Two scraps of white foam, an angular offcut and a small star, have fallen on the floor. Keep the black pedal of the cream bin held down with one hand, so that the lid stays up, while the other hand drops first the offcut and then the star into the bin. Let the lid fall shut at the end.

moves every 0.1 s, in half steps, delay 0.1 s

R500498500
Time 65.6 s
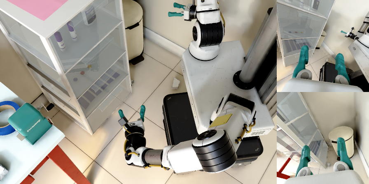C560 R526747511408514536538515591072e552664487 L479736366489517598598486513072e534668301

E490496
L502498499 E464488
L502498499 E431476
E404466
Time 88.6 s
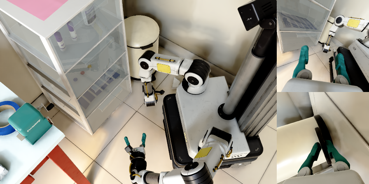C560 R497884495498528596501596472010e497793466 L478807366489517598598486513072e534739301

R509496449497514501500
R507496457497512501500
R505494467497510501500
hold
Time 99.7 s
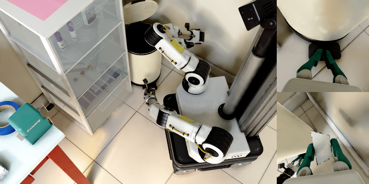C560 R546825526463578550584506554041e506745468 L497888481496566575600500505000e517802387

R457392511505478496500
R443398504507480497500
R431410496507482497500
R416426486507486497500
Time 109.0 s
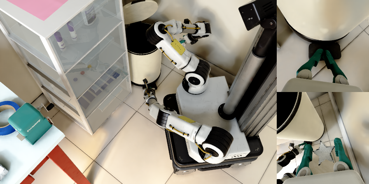C560 R544812518450579534564508577057e507741464 L497888481496566575600500505000e517802387

R412424503506500502500e464504401
R403438499508500503500
R395460494508502503500
R389478490508504503500
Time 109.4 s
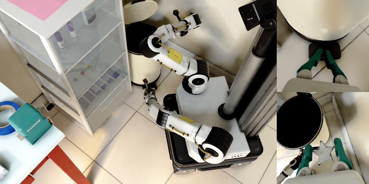C560 R524796519450578537564504577057e498742439 L497888481496566575600500505000e517802387

R387500487506504502500
R391516484507502500500
R399532482
R408540483504498500500
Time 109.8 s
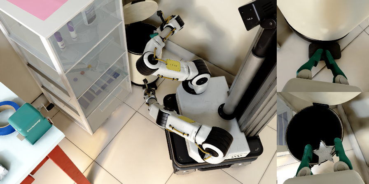C560 R505796516451577541565502576057e495748425 L497888481496566575600500505000e517802387

R428538487
R448530488
R472516491
hold
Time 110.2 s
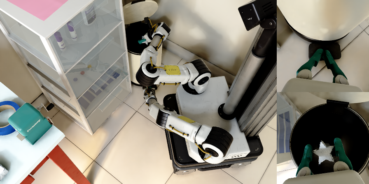C560 R489804514451576542565500576057e495753417 L497888481496566575600500505000e517802386

R500500500
hold
hold
R500498500500500500514
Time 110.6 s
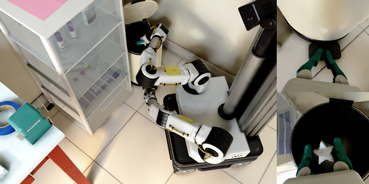C560 R488805513450576542565500576057e495754416 L497888481496566575600500505000e517802387

hold
hold
hold
hold
hold
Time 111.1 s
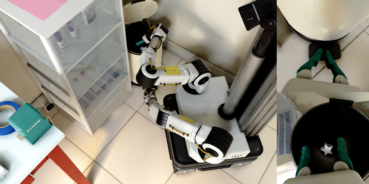C560 R488805513450576542565500576071e495754416 L497888481496566575600500505000e517802387

hold
hold
R525492502501500498500
R553486506
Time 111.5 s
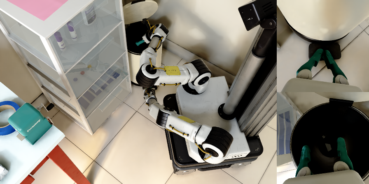C560 R488805513450576542565500576071e495754416 L497888481496566575600500505000e517802387

R580480509496502500500e496484540
R597480508490502501500
R605484504482498502500
R607490500476496504500
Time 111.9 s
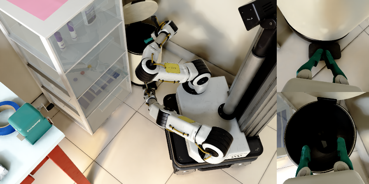C560 R503801515451577540565502576071e494750424 L497888481496566575600500505000e517802387

R601504494470494507500
R590522487464494508500
R573546476460494510500
R555568467462496511500 L502506497
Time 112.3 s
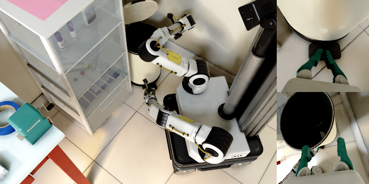C560 R523802514447581523562520576071e499742445 L497888481496566575600500505000e517802387

R531584460467500510500e518518579 L503492495
R512594455473506509500e507532559 L503476492
R496598455478510505500e497538541 L502462494
R486596455483514504500e493538529 L500458493500502500506
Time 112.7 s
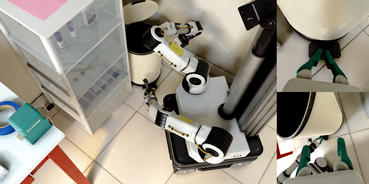C560 R530819506440580503560542568071e504744463 L497886480496567574600500505000e514800385

R476596456486520503500 L499458490
R471594457487524501494 L498458484500500500511
R465592458488528500500 L493454470
R460588459489532498490 L490446453500500500522
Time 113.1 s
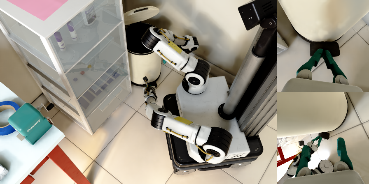C560 R525840497438578502566551555071e502752467 L497878478496567574600501505000e509793380

R457580460489536498500 L487440439
R456572462489538498495 L484438430501500498507
R456562465489538498500 L478440419
R459552468491538496496 L477446411501498498507
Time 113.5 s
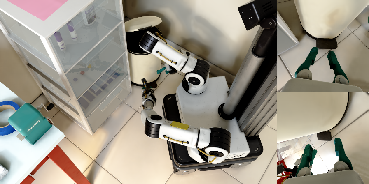C560 R515859488440579511578555530057e498758465 L493865465495566575600500506029e500781362

R459544471491538496500 L473450406500496500500
R462536473491538496496 L471452405500494500507
R463532476489538498500 L472452403501494498500
R463528476489538498497 L472454403501494498507
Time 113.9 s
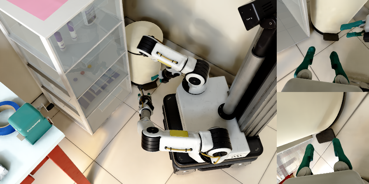C560 R508868483446582520584554507049e496759462 L489856448493566575600501509043e498774347

R464522479487538499500 L470454402502494501500
R464518479487536499496 L472454403502496501507
R465516480488536500500 L471454405501496498500
R465516480488536500496 L472454403501494498507
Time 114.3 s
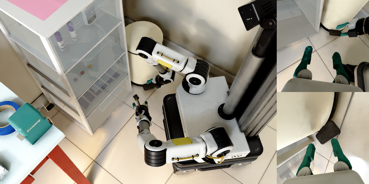C560 R501873478453584526582553480042e495757458 L483846428489565575599501513057e502764329

R467514481489538502500 L472454403501494498500
R466512483489538502496 L473454406501496498505e547432464
R466510483491538503500 L473456409500496500500e548434474
R467510485491536506500 L475458417502496501503e545444482
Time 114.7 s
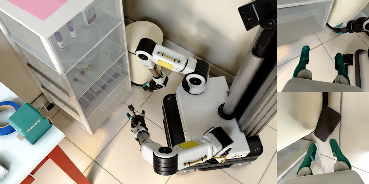C560 R493877475460586531573551454034e494756455 L477837409487565575598500517069e511750319

R467510488496536509500 L480466432503496499500
R472510491500536512500e491514485 L485476452
R477508495506536513500e489520481 L493488474500498500500
R484506499512534515497e486526477
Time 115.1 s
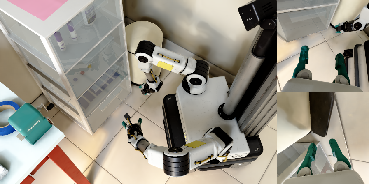C560 R486879472464584540552554434034e492759451 L473830394485564575598500520072e519740315

R493506503517534514500
R501506503520532510500 L500498500
R509506504521532509500
R514504504522532507500
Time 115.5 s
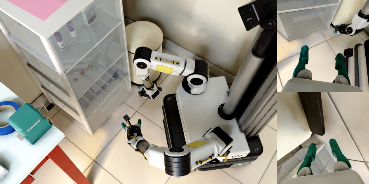C560 R485881472467577555533564431034e490763446 L472830394484564575598500520072e519740315

R519504503523532505500
R524504504524530504500
R528504504525530502500
R534504503528530501500
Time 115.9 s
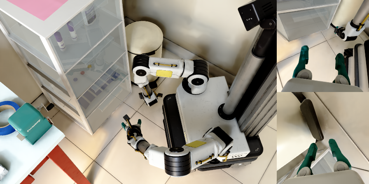C560 R489882473479566572515575436031e488770441 L472829394484564575598500520072e519740315

R537504502528528501500
R537502502526524500500
R532502502522520500500
R526502500516516501500
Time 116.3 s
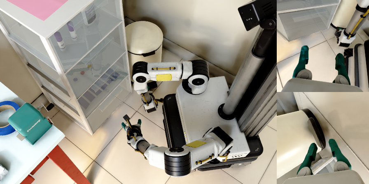C560 R497883474496549587503587451031e488781437 L472829394484564575598500520072e519740315

R514500500
R506498499503502499500
R500498500
hold
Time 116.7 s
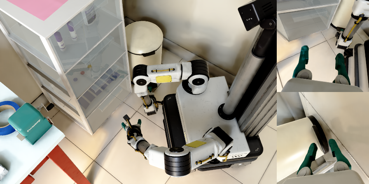C560 R499883474500544590500590456031e488783436 L472829394484564575598500520072e519740315

hold
R500498514507504500500
R503500528512506500500
R505500537514506500500
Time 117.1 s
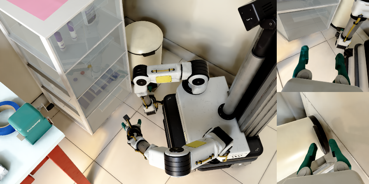C560 R499883477503540592499592460031e488785437 L472829394484564575598500520072e519740315

R505498537516506501500
R504498534514506500500
R502498530513506499500
R501498517
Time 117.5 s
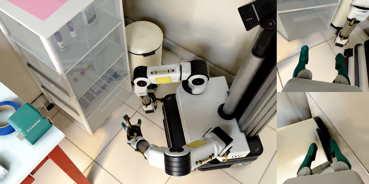C560 R500883483506532595498595468031e488788438 L472829394484564575598500520072e519740315

hold
R500498500502500501500
R500498500502500501468
hold
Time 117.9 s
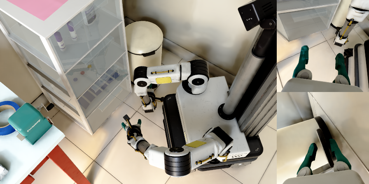C560 R500883484507529595498596471031e489790439 L472829394484564575598500520072e519740315

hold
hold
hold
hold
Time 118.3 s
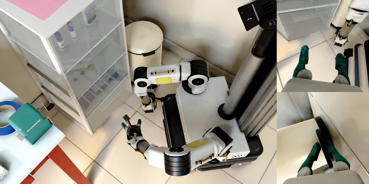C560 R500884484507528596499596472010e489790439 L472830394484564575598500520072e519740315

hold
hold
R500496504
R500496512497498501500
R499496523496494502500
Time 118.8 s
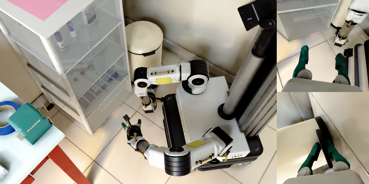C560 R500884485507528596499596472010e489791438 L472829394484564575598500520072e519740315

R500496533496492502500
R498496539497492501500e500492522
R497496546496490500500
R495494549496490500500
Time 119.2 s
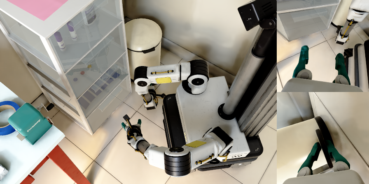C560 R500884492502528596500596472010e489791440 L472829394484564575598500520072e519740315

R493494551497490501500
R493496548497492501500
R490496548497492501500
R487494549497492501500
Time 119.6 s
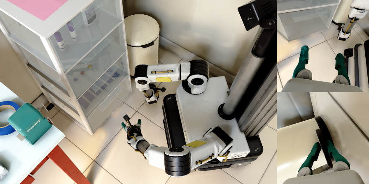C560 R499884502496528596502596472010e490792444 L472829394484564575598500520072e519740315

R486494551497490501500
R485494550497492501500
R481494547496492500500
R480494546496494500500
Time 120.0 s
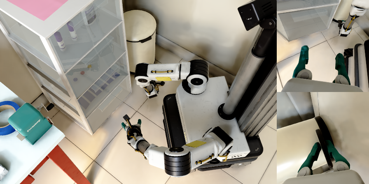C560 R496884514489528596504596473010e491793448 L472829394484564575598500520072e519740315

R477494547497494501500
R477494547496494502500
R474494547496494502500
R471494545497494501500
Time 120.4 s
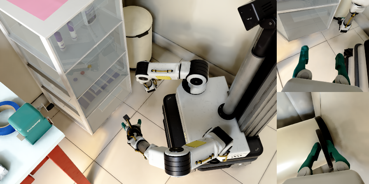C560 R492884522486528595505596473010e491794451 L472829394484564575598500520072e519740315

R469494544
R466494542496496500500
R464494541
R467494536
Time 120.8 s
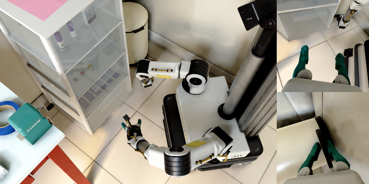C560 R486884532485528595505596473010e493795455 L472829394484564575598500520072e519740315

R472494529
R478494519
R482494512
R491494506
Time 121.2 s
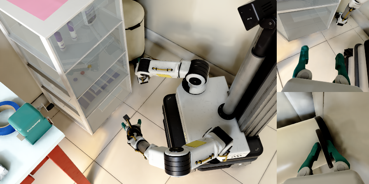C560 R481884537485528595505596473010e494797458 L472829394484564575598500520072e519740315

hold
hold
hold
R497496501497496501522
hold
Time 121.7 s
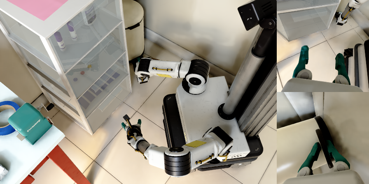C560 R480884538485527595505596473010e495797459 L472829394484564575598500520072e519740315

R497494501
R497494501496498500500
hold
hold
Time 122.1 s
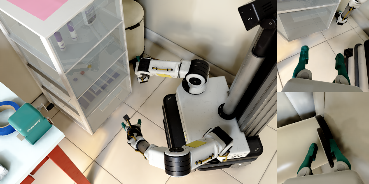C560 R479883538484528595505596473032e494797459 L472829394484564575598500520072e519740315

R509500487
R519496467
R527494451
R531492444
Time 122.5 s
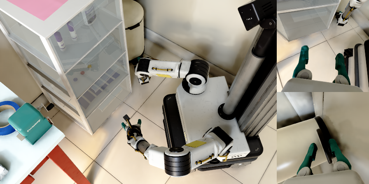C560 R483883532483529594506596471032e493794456 L472830394484564575598500520072e519740315

R531482449493500500511
R531468456481500497500
R529456462472500496523
R529450466467502493500
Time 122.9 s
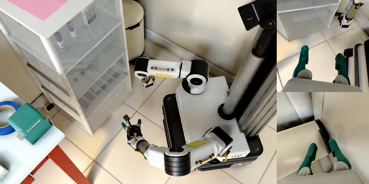C560 R488879523483538591507593463032e490787452 L472830394484564575598500520072e519740315

R526450467467502493534
R526450467466502494500
R525456473470500495506e522408517
R519464481477500495500
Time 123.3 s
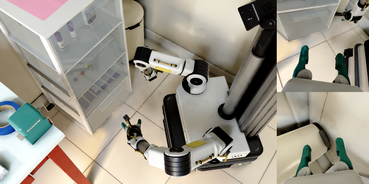C560 R493869516486559580510581442070e491766452 L472830394484564575598500520072e519740315

R512478489485500497500
R506490494
hold
hold
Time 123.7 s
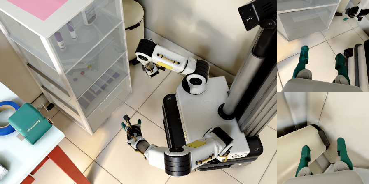C560 R495865514487566574512575435072e494756454 L472829394484564575598500520072e519740315

hold
hold
hold
hold
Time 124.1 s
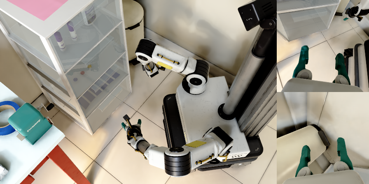C560 R495865514487566574512575435072e494756454 L472829394484564575598500520072e519740315

hold
hold
hold
hold
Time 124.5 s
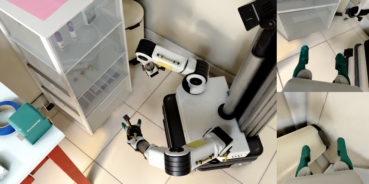C560 R495865514487566574512575435072e494756454 L472829394484564575598500520072e519740315

done
